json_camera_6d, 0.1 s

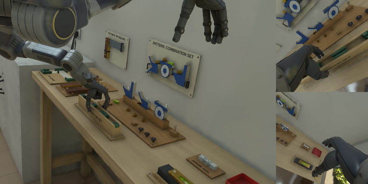R 139 -133 675, -12 93 34, 82 -10 56, 96, tips 15 -12 123, 21 106 124, 4 106 125, -13 107 122, -28 104 102. L -176 67 1182, -12 93 35, -82 11 -56, 53, tips 15 -12 124, 24 -81 125, 6 -81 125, -10 -41 66, -21 -39 60. Base. Camera 534, 12 -93 -34
{"right": {"position": [0.139, -0.133, 0.675], "rotation": [-0.558, -0.349, 0.753, 0.821, -0.100, 0.562], "gripper": 0.096, "thumb": [0.015, -0.012, 0.123], "index": [0.021, 0.106, 0.124], "middle": [0.004, 0.106, 0.125], "ring": [-0.013, 0.107, 0.122], "little": [-0.028, 0.104, 0.102]}, "left": {"position": [-0.176, 0.067, 1.182], "rotation": [0.557, 0.351, -0.752, -0.822, 0.105, -0.560], "gripper": 0.053, "thumb": [0.015, -0.012, 0.124], "index": [0.024, -0.081, 0.125], "middle": [0.006, -0.081, 0.125], "ring": [-0.010, -0.041, 0.066], "little": [-0.021, -0.039, 0.060]}, "base": [0.000, 0.000, 0.000]}

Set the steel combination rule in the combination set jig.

{"right": {"position": [0.139, -0.133, 0.676], "rotation": [-0.558, -0.348, 0.753, 0.821, -0.099, 0.562], "gripper": 0.096, "thumb": [0.015, -0.012, 0.123], "index": [0.021, 0.106, 0.124], "middle": [0.004, 0.106, 0.125], "ring": [-0.013, 0.107, 0.122], "little": [-0.028, 0.104, 0.102]}, "left": {"position": [-0.177, 0.080, 1.186], "rotation": [0.558, 0.351, -0.752, -0.822, 0.106, -0.560], "gripper": 0.053, "thumb": [0.015, -0.012, 0.124], "index": [0.024, -0.081, 0.126], "middle": [0.006, -0.081, 0.125], "ring": [-0.010, -0.041, 0.066], "little": [-0.021, -0.039, 0.059]}, "base": [0.000, 0.000, 0.000]}
